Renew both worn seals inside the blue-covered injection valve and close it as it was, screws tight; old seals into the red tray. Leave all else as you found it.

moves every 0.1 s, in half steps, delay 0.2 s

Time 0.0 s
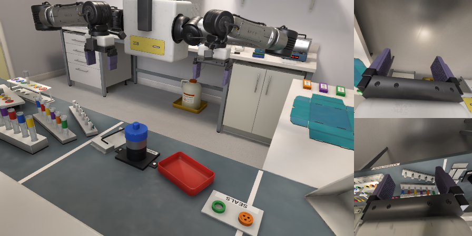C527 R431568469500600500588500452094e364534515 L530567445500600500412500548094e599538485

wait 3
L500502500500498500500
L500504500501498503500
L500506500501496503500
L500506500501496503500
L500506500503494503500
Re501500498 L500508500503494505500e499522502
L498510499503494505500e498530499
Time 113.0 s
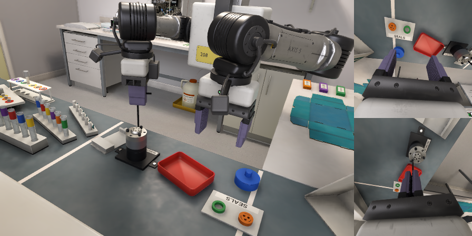C527 R478564384500600500503500600003e465526464 L524564350500600500412500548072e589531397

R423476567500478500500e407486564 L472502522
R422480569501476498500e414494564 L449504540
R422482569501476498500e421496567 L429508557
R421486569500476500500e429494567 L415512567
R420488571500476500500 L412514570
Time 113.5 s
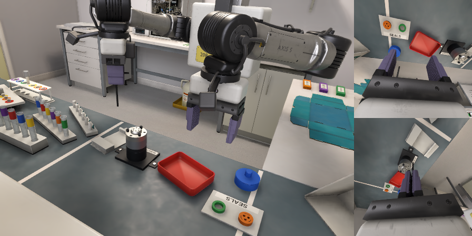C527 R460557399500600500484500599003e442522478 L518565355500600500412500548072e586531398

R421490569502476501500 L410518569
R421490569502476501500 L412522568
R422490569500476500500 L415528567
R422492569500476500500e455498572 L415536567e432512528
R428494560500478500500 L421550560e434520529
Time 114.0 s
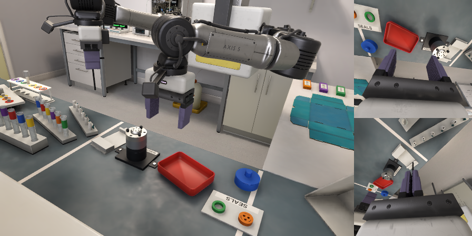C527 R440554417500600500463500593003e425522497 L495569372500600500412500548072e570534402

R438496549500482500500 L435560550e445528526
R460496533500488500500 L463568530500498500500e467534517
R480498521502494501500 L487568513
R495498509 L499564502
R499500502500498500500 L498558499
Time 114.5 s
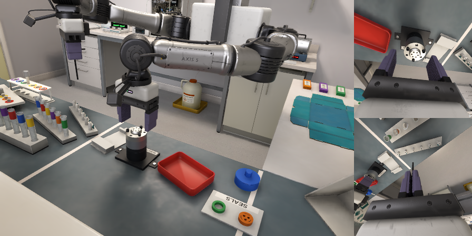C527 R423552432500600499447501585003e417522512 L477583387500600500412500547072e556540408

L497542501
L497526501
L500512500
hold
hold
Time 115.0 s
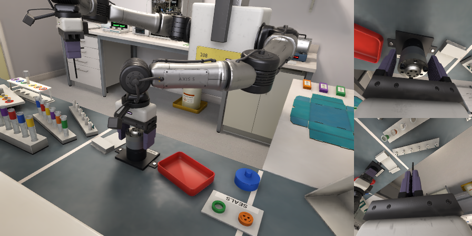C527 R422552433500600500445500584003e416522513 L476595387500600500412500547072e555547409

L500498500500500500460
L500500500500500500460
L500500500500500500460
hold
L500500500500500500460
L500500500500500500490
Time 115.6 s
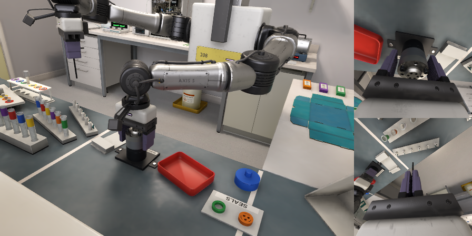C527 R422552433500600500445500584003e416522513 L476596387500600500412500547062e555547409

L500500500500500500490
L500500500500500500490
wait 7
L500494500
L500490500
L500488500
L501490498
hold
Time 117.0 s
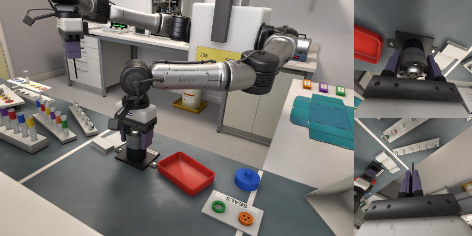C527 R422552433500600500445500584003e416522513 L476595387500600500412500547056e555547409

hold
hold
L500486500
L500472500
L501460498
L500452500
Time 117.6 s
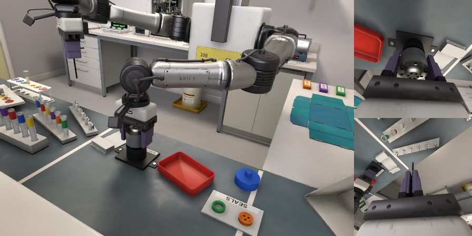C527 R422552433500600500445500584003e416522513 L477594387500600500412500547056e555546409

L504442508e510466495
L513440519e519464487
L530464544e541480478
L545500567
L550538573
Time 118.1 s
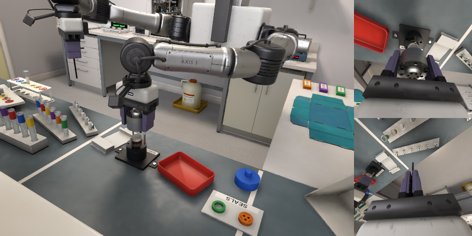C527 R422552433500600500445500584003e416522513 L478581389500600500412500547056e557539408

L544562565
L531580548
L518586533
L511576518e508536501
L506558508
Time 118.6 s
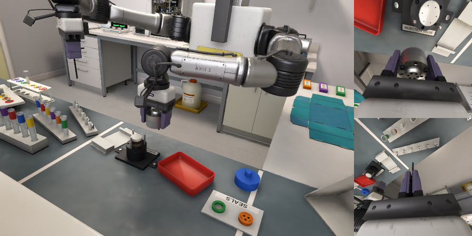C527 R422552433500600500445500584003e416522513 L488591405500600500412500547056e570546402

L502536501
L498524499
L498516499
L500512500
L500506500
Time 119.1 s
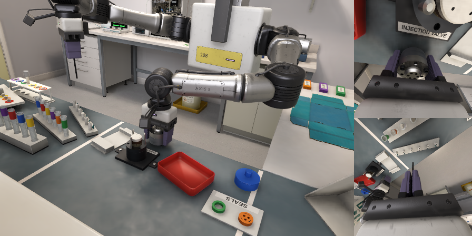C527 R422552433500600500445500584003e416522513 L490606408500600500412500547056e571554403

hold
hold
L501502498500500500512
hold
hold
hold
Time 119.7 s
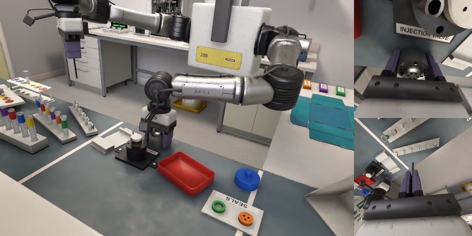C527 R422552433500600500445500584003e416522513 L490608408500600500412500547056e571555403

L500500500
hold
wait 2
L500484500
L500466500
L500444500
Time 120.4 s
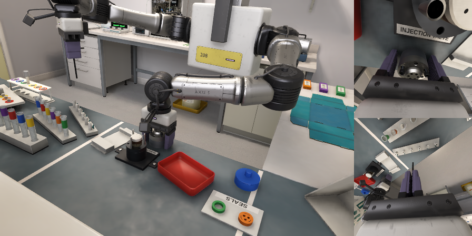C527 R422552433500600500445500584003e416522513 L490608407500600500412500547068e571555403

L497430497500500500472
L489422484
L479422468
L462436441e465458512
L450454422e443466521
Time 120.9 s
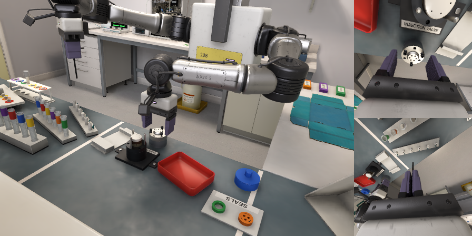C527 R422552433500600500445500584003e416522513 L489594406500600500412500547068e570548402

L445480412e431476530
L447504419
L465530446
L486548479
L498546493
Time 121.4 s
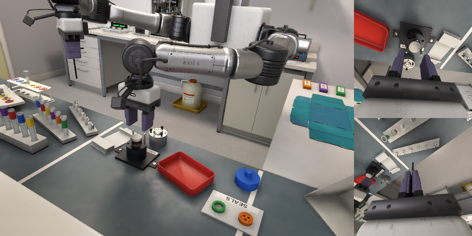C527 R422552433500600500445500584003e416522513 L477584387500600501412500547040e556540408

L499530496
hold
L498504499
hold
L500500500500500500460
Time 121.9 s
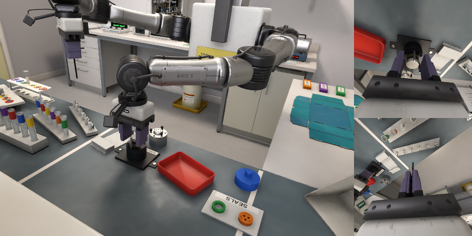C527 R422552433500600500445500584003e416522513 L475592384500600500412500547040e552545411

hold
L500500500
hold
hold
hold
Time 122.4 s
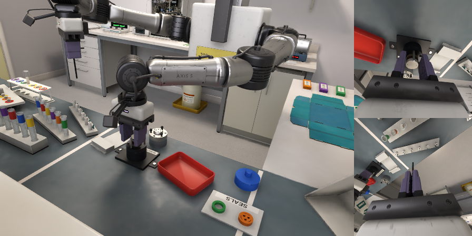C527 R422552433500600500445500584003e416522513 L475592384500600500412500547029e552545411

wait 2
L500486500
L502472501
L511460499
L528460497
L563472495
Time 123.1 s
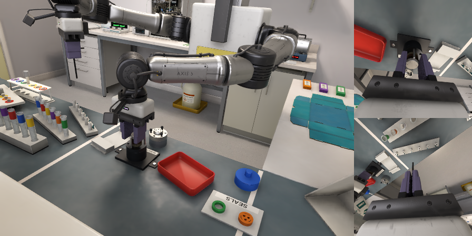C527 R422552433500600500445500584003e416522513 L475590384500600500412500547028e553544410

R502500501 L594490495e600498451
L611508494e621502453
L613518495
L611524496
L608530498
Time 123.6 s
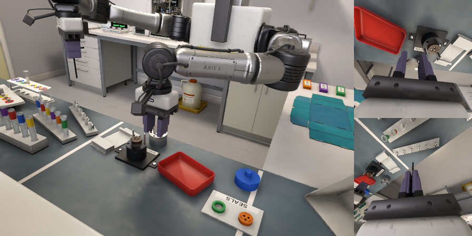C527 R422552433500600500445500584003e416522513 L493584383500600499412500547028e572541401

L607538495
L605546494
L594554495
L581562497e576522506
L551562500e544522506
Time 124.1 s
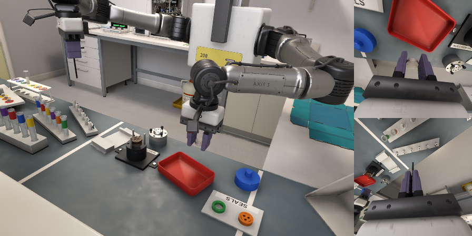C527 R422552433500600500445500584003e416522513 L521593382500600500412500547028e601547396

L523554501e522520505
L506540500
L503524499
L503512499
hold
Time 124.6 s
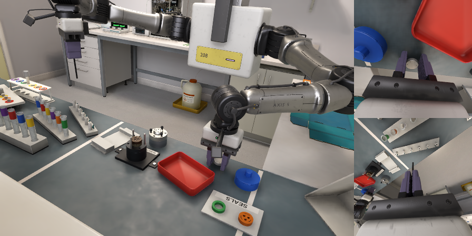C527 R422552433500600500445500584003e416522513 L533607382500600500412500547028e612552398

hold
hold
L500502500500500500512
hold
hold
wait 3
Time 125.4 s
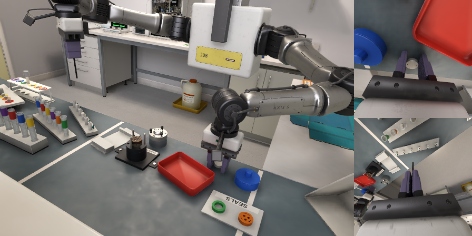C527 R422552433500600500445500584003e416522513 L533608382500600500412500547031e613553398

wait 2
L500486500
L498470499
L481448500
L461434502
L434432502
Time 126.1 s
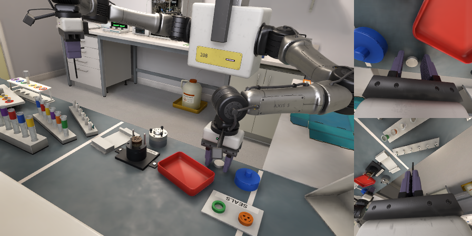C527 R422552433500600500445500584003e416522513 L533606382500600500412500547040e613552398

L417444502
L406456505e410474500
L401462505e399472505
L399468505
L399474505
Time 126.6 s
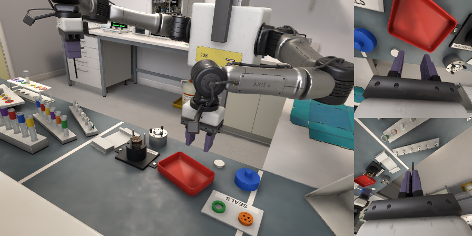C527 R422552433500600500445500584003e416522513 L516591382500600500412500547040e596546397

L397482506
L398488504
L401494505
L410504504
L439522501
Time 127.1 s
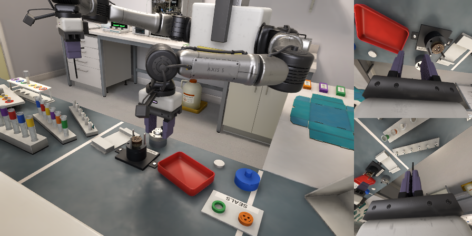C527 R422552433500600500445500584003e416522513 L489585383500600501412500547040e568542402

L469538498
L490548497
L496548501
L497536501
L498522499
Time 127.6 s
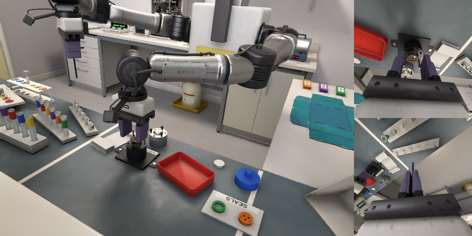C527 R422552433500600500445500584003e416522513 L475591384500600500412500547040e552545411

L501512498
hold
hold
L500498500500500500460
hold
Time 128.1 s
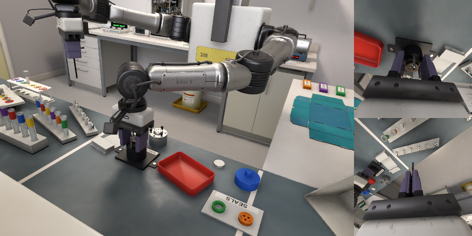C527 R422552433500600500445500584003e416522513 L475596384500600500412500547040e552548411

hold
hold
hold
hold
hold
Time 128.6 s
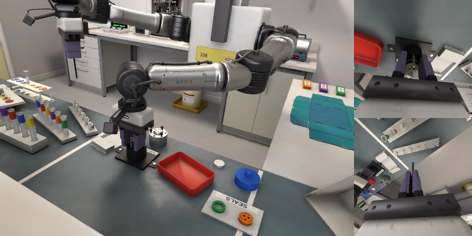C527 R422552433500600500445500584003e416522513 L475596384500600500412500547029e552548411

hold
L500492500e503486499
L500484500e503484499
L500476500
L500464500
L500450500
L505444497
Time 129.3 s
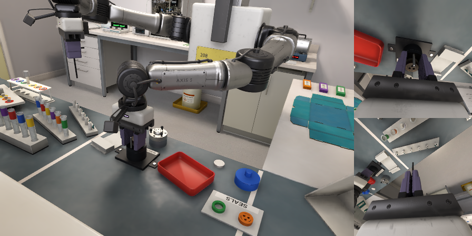C527 R422552434500600500445500584003e416522513 L475595384500600500412500547029e552546411

L527456490500502500500
L555468480500504500500
L583484471500506500500
L598502465501506498500e600500459
L602522464501506498500e602508464
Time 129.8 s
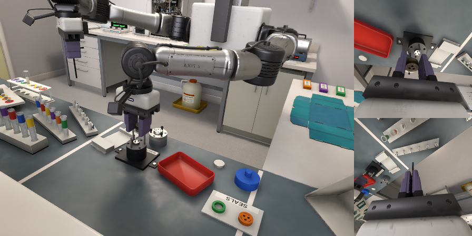C527 R422552433500600500445500584003e416522513 L480584382500600500412500548029e558541407

L595532466500506500500e593518472
L581544472502506501500e576526481
L562548478e556524489
L536544487501502498500e533518496
L515530494
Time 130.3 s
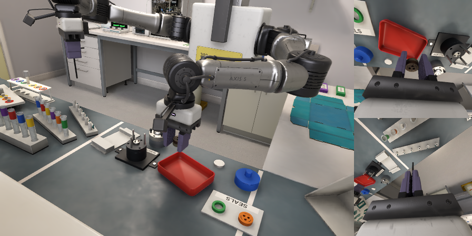C527 R422552433500600500445500584003e416522513 L505589373500600500415500553029e583544398

L502514501500502500500
L500504500
hold
hold
hold
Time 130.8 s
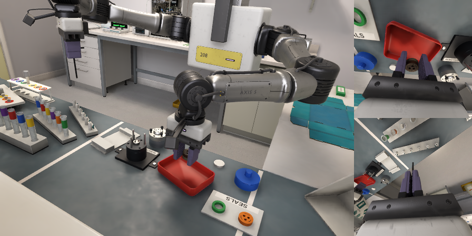C527 R422552433500600500445500584003e416522513 L510596372500600500416500555029e587547398

L498510499
L498524499
L500536500
L500542500
L500540500
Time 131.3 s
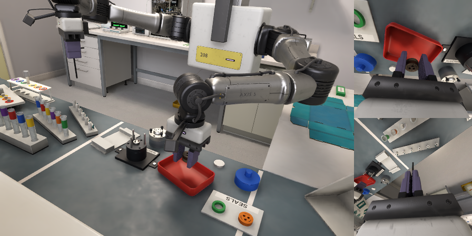C527 R422552433500600500445500584003e416522513 L510598371500600500416500554029e587548398

L500532500
L500520500
L500508500
hold
L500500500
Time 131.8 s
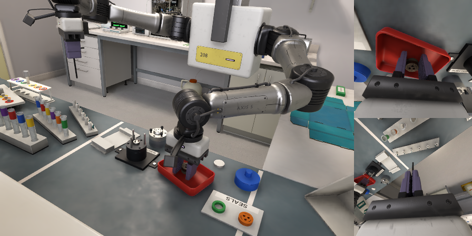C527 R422552433500600500445500584003e416522513 L510607372500600500416500554029e586553399

hold
hold
L500500500500500500510
L500500500500500500509
hold
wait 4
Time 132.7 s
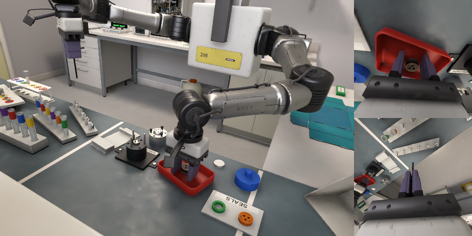C527 R422552433500600500445500584003e416522513 L510607372500600500416500554038e586553399

hold
L500488500
L500474500500500500504
L501456498
L505446491
L519450466500496500500
L535462440500494500500
L545480422500494500500e513482498
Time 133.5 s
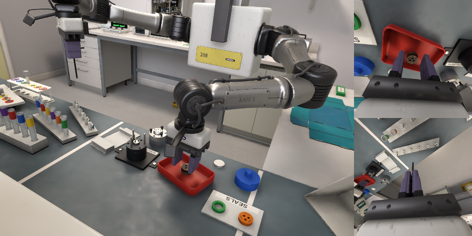C527 R422552433500600500445500584003e416522513 L510599371500600500416500555041e587549398

L548492417500494500500e505486497
L548504417500492500500e500496500
L544514424e491504501
L535522440498496499500
L522528459498496499500
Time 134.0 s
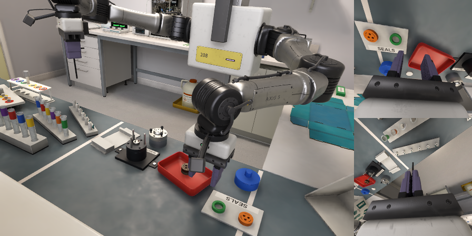C527 R422552433500600500445500584003e416522513 L520594354500600500413500550042e589546397

L511526478
L505520491
hold
L500504500
hold
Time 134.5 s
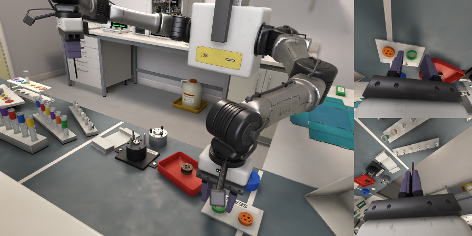C527 R422552433500600500445500584003e416522513 L527600342500600500412500547042e586548398

hold
L500508500
L501516498
L501528498
L501534498
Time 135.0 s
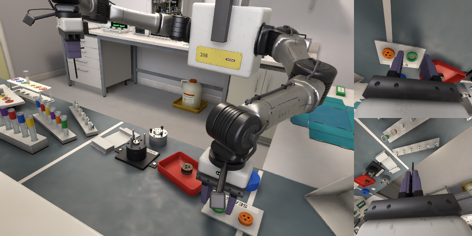C527 R422552433500600500445500584003e416522513 L527602342500600500412500547042e586549398

L501526498
hold
hold
L500500500500500500460
L500500500500500500460
L500500500500500500460
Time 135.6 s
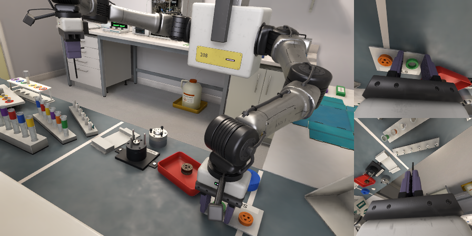C527 R422552433500600500445500584003e416522513 L527607342500600500412500547042e585552399

hold
L500500500500500500466
hold
hold
hold
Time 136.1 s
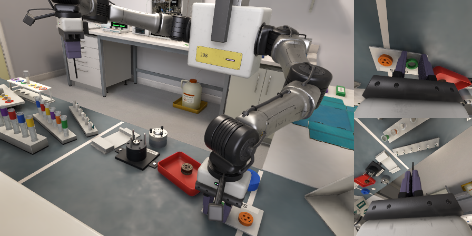C527 R422552433500600500445500584003e416522513 L527607342500600500412500547029e585552399

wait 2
L499484502
L494466506
L472446520
L451436539
L429438555e476466503
L422450565e465472505
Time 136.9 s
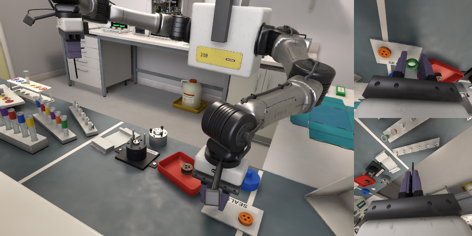C527 R422552433500600500445500584003e416522513 L523599345500600500412500547029e585549398

L416460569e453476508
L414466571
L411474572
L411474572
L411484572
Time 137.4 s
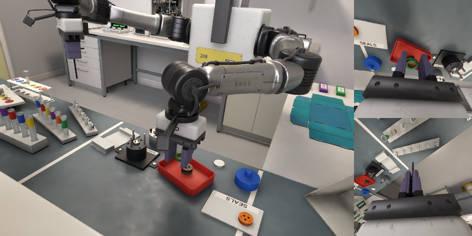C527 R422552433500600500445500584003e416523513 L502587362500600500412500547029e576543400

L411488572
L417498567e430496534
L428508558e439496533
L454524538
L480536517
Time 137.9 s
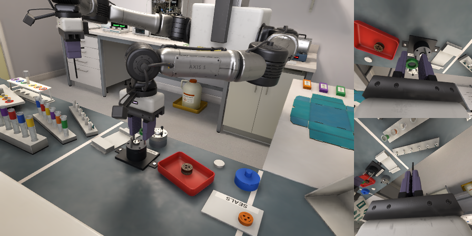C527 R422552433500600500445500584003e416522513 L480584380500600500412500547029e558541407

L496534505
L497528501
L496520501
L498518499
hold
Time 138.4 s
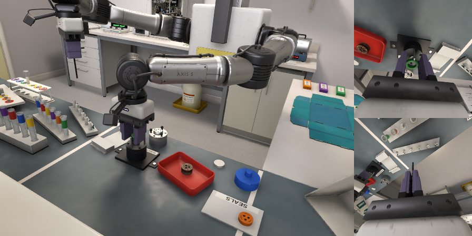C527 R422552433500600500445500584003e416523513 L475592384500600500412500547029e552544411

hold
hold
hold
L499508502
L499514502
L500514500
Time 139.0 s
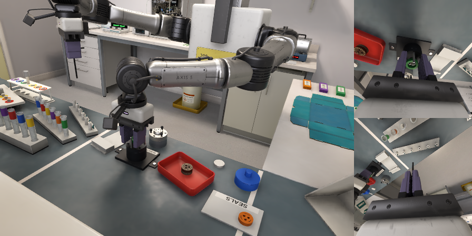C527 R422552433500600500445500584003e416523513 L475593384500600500412500547029e552546411

L500508500
hold
hold
L500512500
L500518500
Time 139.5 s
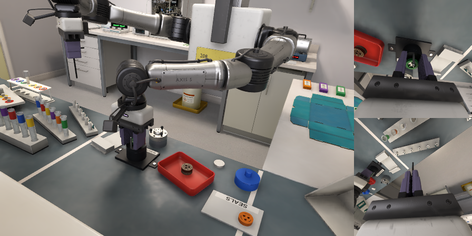C527 R422552433500600500445500584003e416523513 L475595384500600500412500547029e552546411

L500522500
L502524501
hold
hold
hold
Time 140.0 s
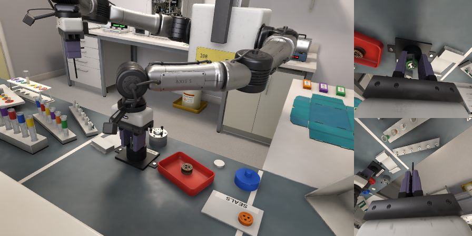C527 R422552433500600500445500584003e416523513 L475596384500600500412500547029e552547411

L502512501
L502502501
L502500501
L502498501
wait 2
L502498501501500498511
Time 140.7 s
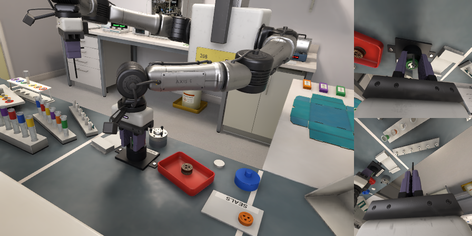C527 R422552433500600500445500584003e416523513 L475596384500600500412500547029e552547411

hold
hold
hold
hold
hold
hold
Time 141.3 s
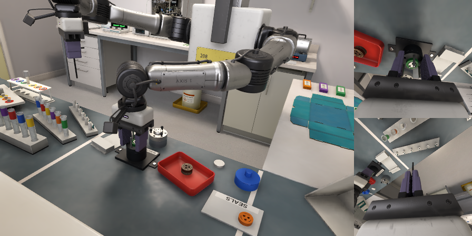C527 R422552433500600500445500584003e416523513 L475596384501600500412501547040e552547411

hold
L500486500
L500470500500500500503
L500454500
L504448495
L526456479e526472485
L550470462e547478473
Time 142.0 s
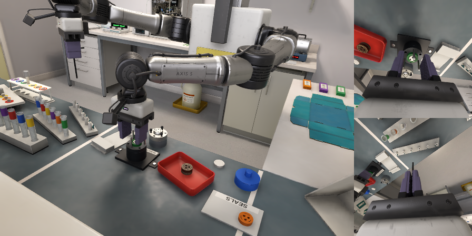C527 R422552433500600500445500584003e416523513 L475589384500600500412500547040e552544411

L573484444e564490466
L584496437500502500500e574498466
L589502434
L589504434
L587508434500502500500
